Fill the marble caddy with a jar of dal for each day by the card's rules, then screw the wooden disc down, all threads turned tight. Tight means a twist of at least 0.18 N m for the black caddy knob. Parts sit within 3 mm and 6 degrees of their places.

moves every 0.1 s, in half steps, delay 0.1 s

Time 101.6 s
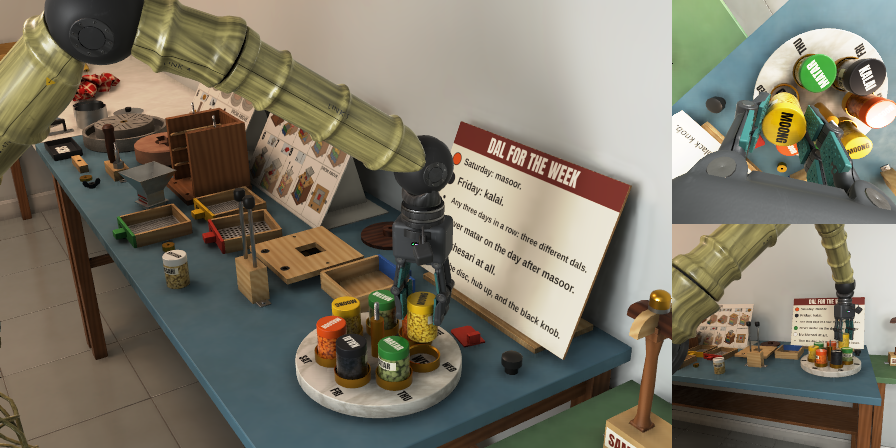C525 R527659513500600500407500538046e429536483

R498536501
R498526501
R498522501
R498514501
hold
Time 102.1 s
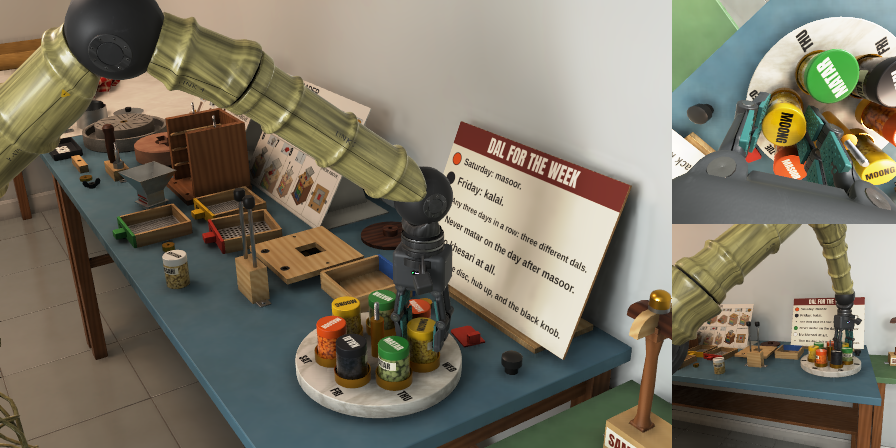C525 R527669513500600500407500538046e433541484

hold
R498498501
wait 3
R500500500500500500516
hold
hold
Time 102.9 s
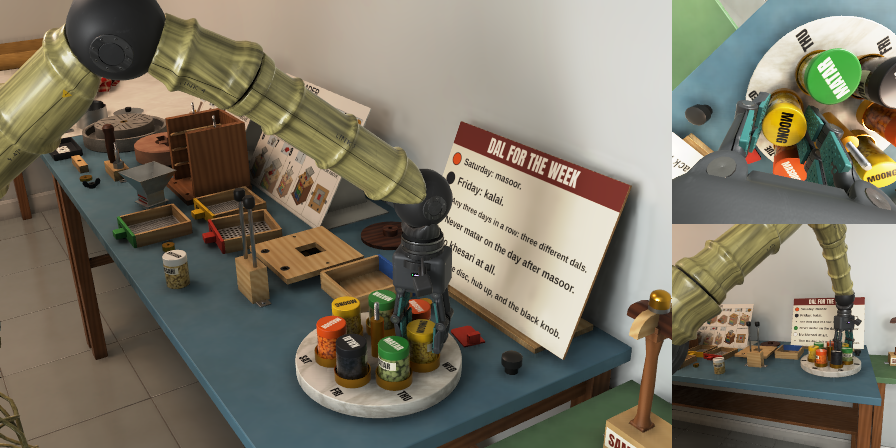C525 R527669513500600500407500538046e433541484

R498500501
R498490501
R498468501
R497442507
R493416517
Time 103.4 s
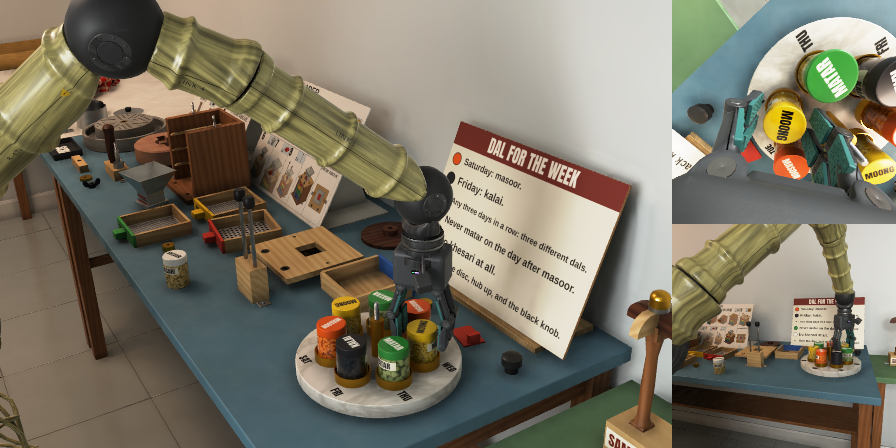C525 R527667513500600500407500538062e432540484

R485408538500504500500
R475426565500510500500
R467456588498514501500
R465486602498516501500
R468506605500518500500
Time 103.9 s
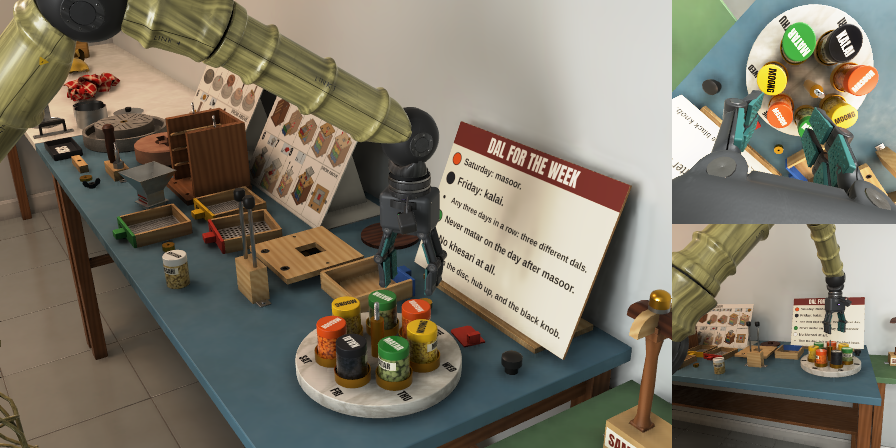C525 R522648526500600500410500543062e423529491

R473516606500518500500
R482516607500518500500
R487518611501518502500
R493518609501518502500
R496518607502518499500
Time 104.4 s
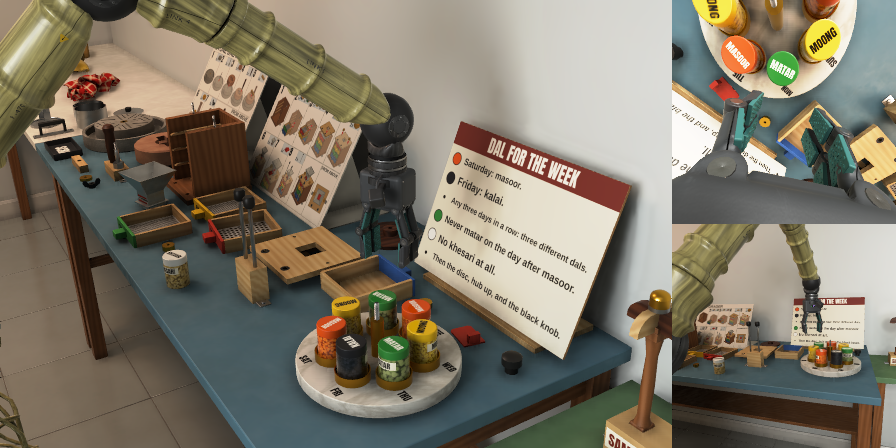C525 R516651552500600499417500556062e423528513

R500518609502518499500
R503516609500518500500
R504518608500518500500
R506518610502518499500
R507518609502518499500
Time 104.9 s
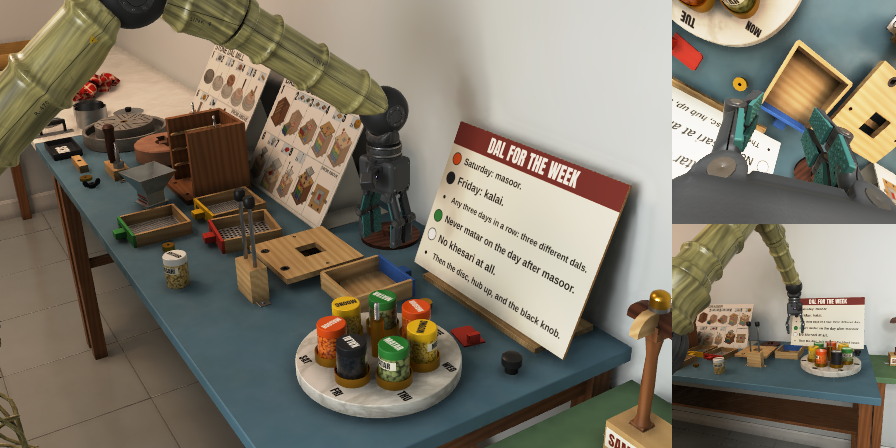C525 R516657584499600500429500571062e425536536

R510516609502518499500
R512518608502518499500
R510518609499518498500
R510518609499518498500
R510520609502516499500
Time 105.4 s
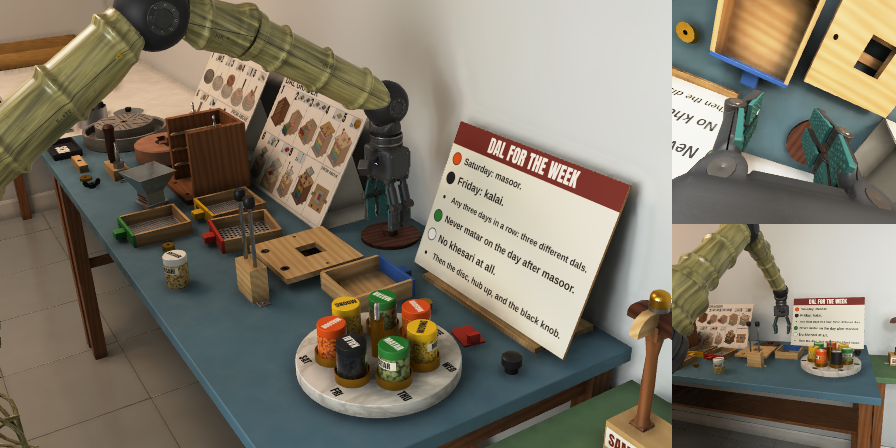C525 R519662614500600499443500582062e427549558

R512522608502514499500
R511528603502512499500
R509532590
R506534560502502499500
R504526529
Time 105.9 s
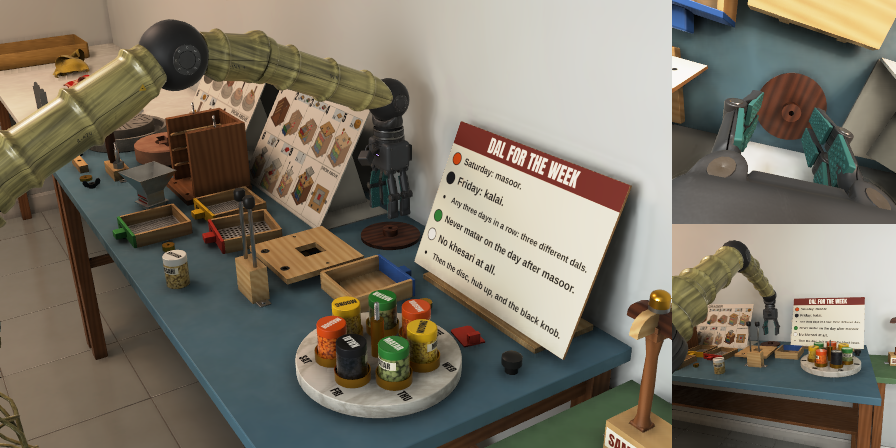C525 R521669642499600499453500588062e429570576

R501512509
hold
hold
hold
hold
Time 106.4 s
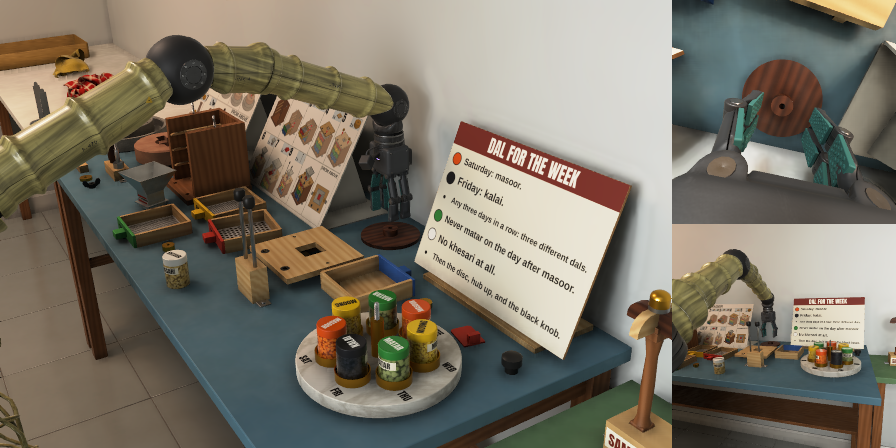C525 R522672646500600500453500588062e430575578

hold
R500500497
R502500496
hold
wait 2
R497516500
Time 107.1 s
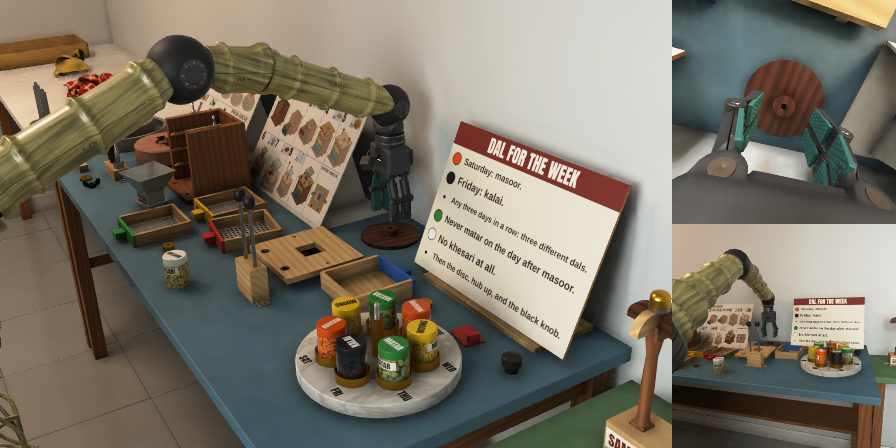C525 R522672645500600500453500588062e430575578

R496532498
R498540497
R499538498
R499530498
R500522500
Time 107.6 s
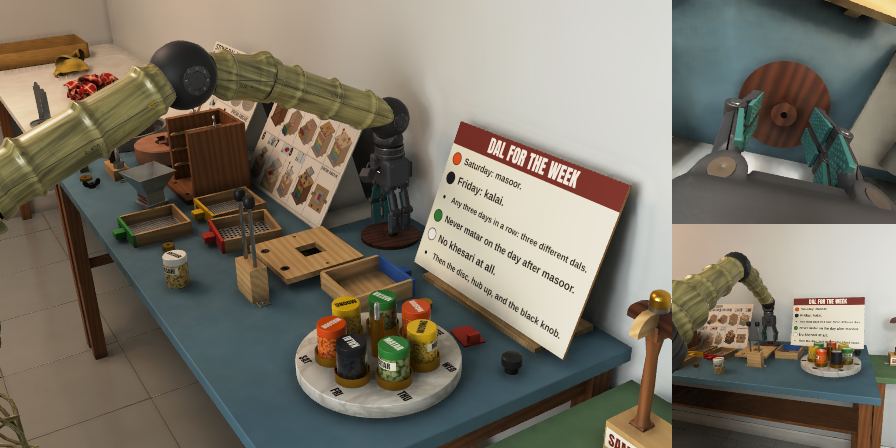C525 R522680644500600500453500588062e431578578

R500512500
hold
hold
hold
hold
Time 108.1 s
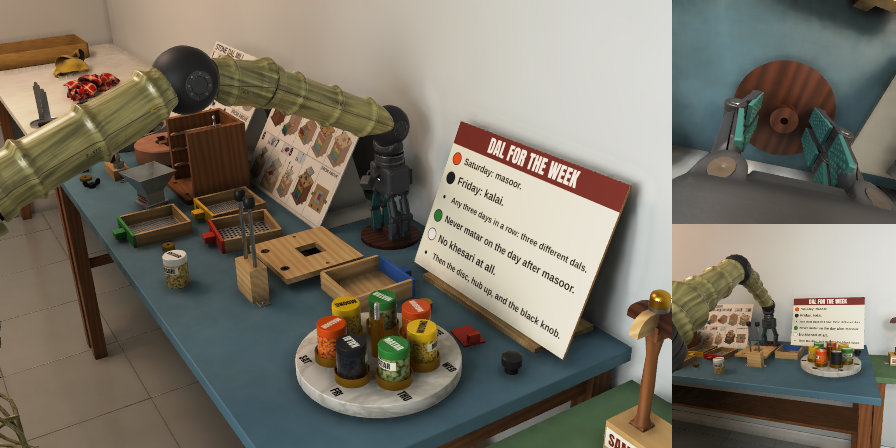C525 R522683644500600500453500588062e431580578

R498498501500500500462
hold
hold
R500500500
hold
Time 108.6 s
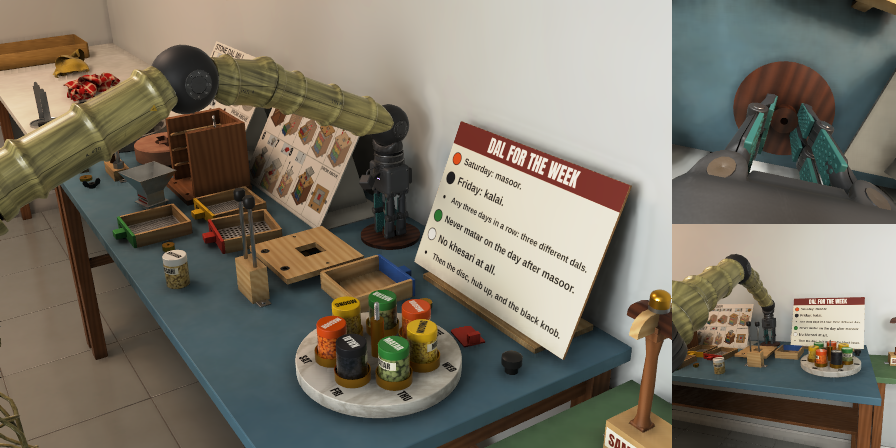C525 R522683645500600500453500588029e431579578

hold
R500496500
R499478498
R496452495
R489426478
R481416457
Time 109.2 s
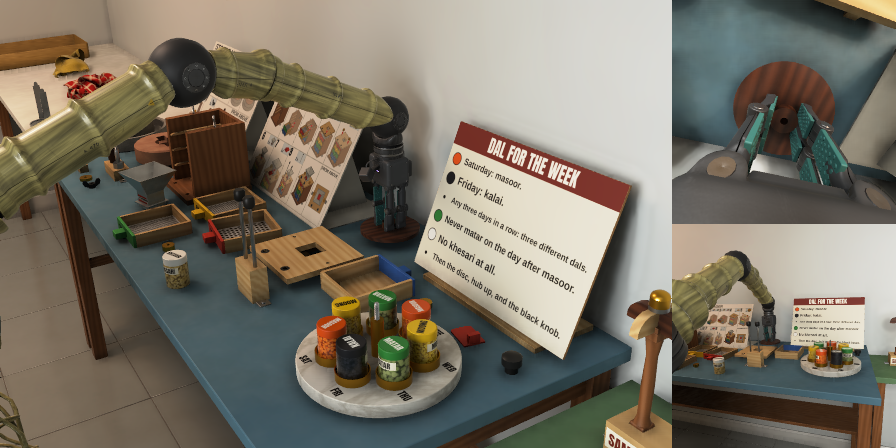C525 R521676644500600500453500588029e430576578

R472424434
R464444417
R462462407
R463472401
R468476398
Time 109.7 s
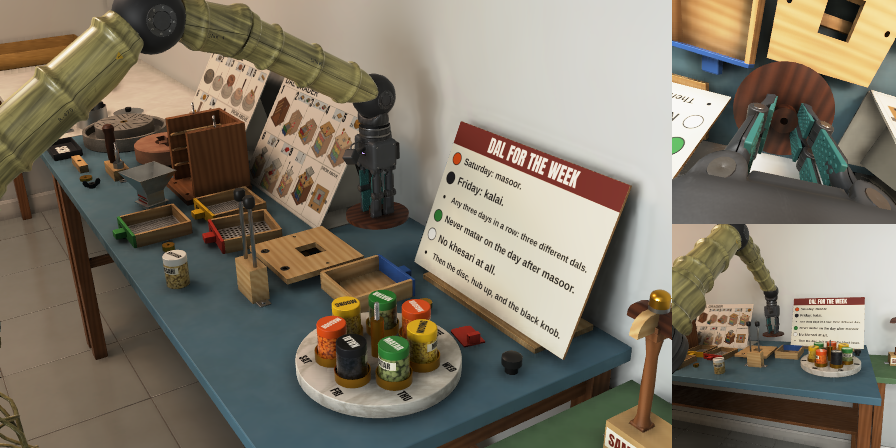C525 R514662626501600501453500588029e423551566

R475476394
R484476396
R488476392
R494476393
R495476395
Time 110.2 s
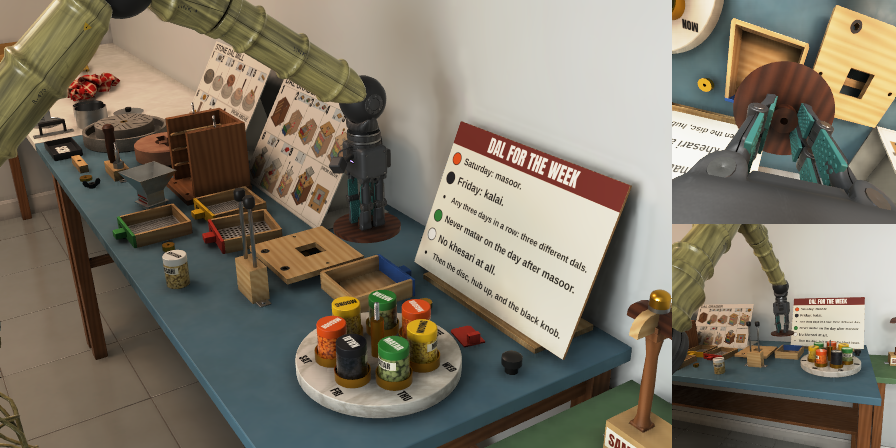C525 R508655596500600501453500588029e417533549

R498478395
R500478394
R501476396
R502476394
R502476394
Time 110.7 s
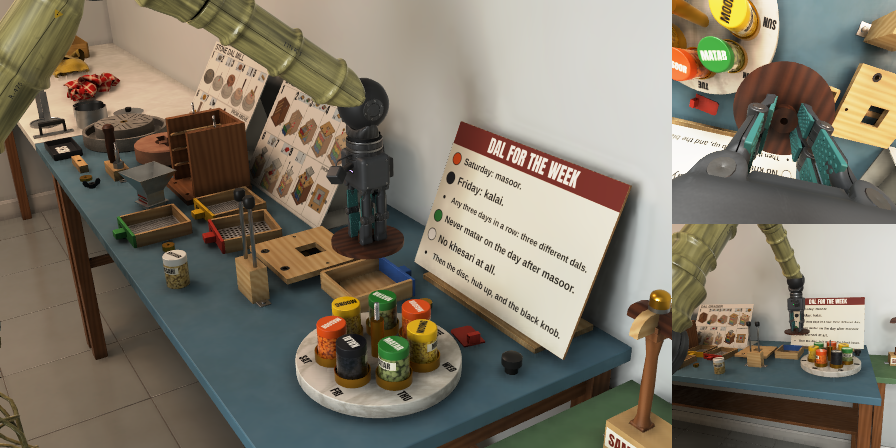C525 R507649567500600501453500588029e415524530

R504476396
R505476395
R505478395
R505484395
R505494398
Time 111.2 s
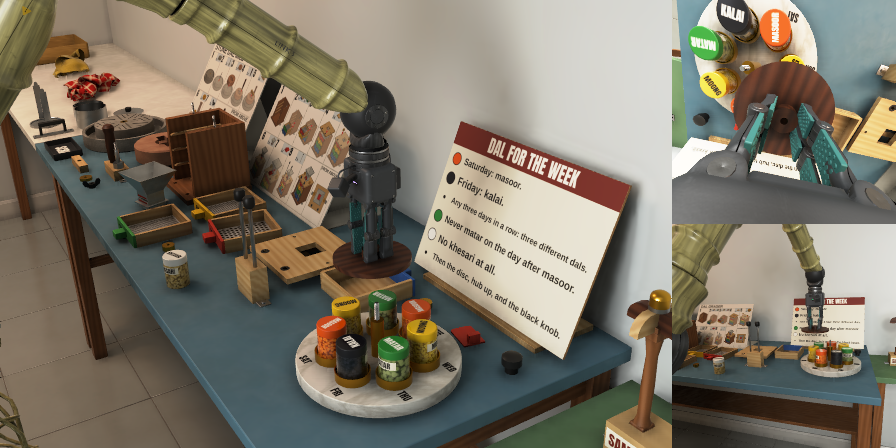C525 R509643539500600500453500588029e412518511

R504516410
R503534429
R502536459
R501526487
R499512498
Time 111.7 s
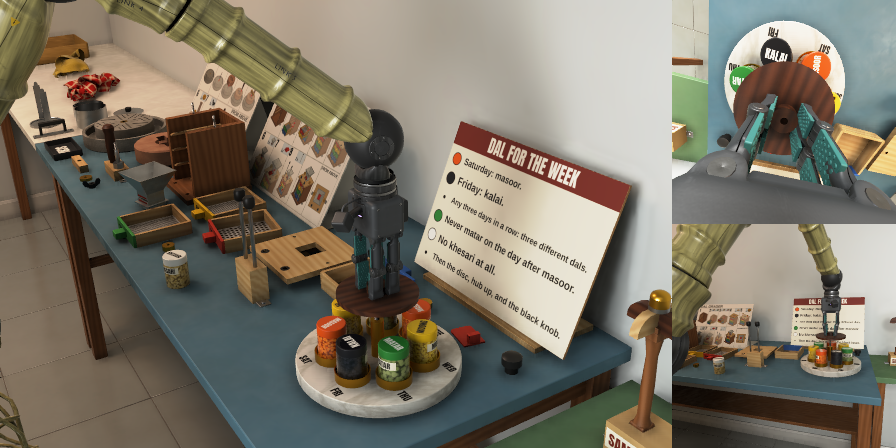C525 R510649520500600500453500588029e413520499

hold
R498498501
hold
hold
hold
hold
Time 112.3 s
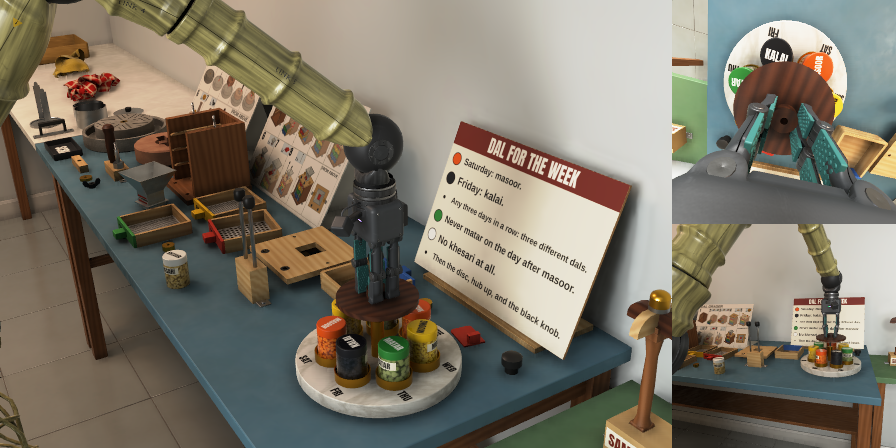C525 R509650520500600500453500588029e414520499

R500498503
hold
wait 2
R498500501
R497502502
R497506502
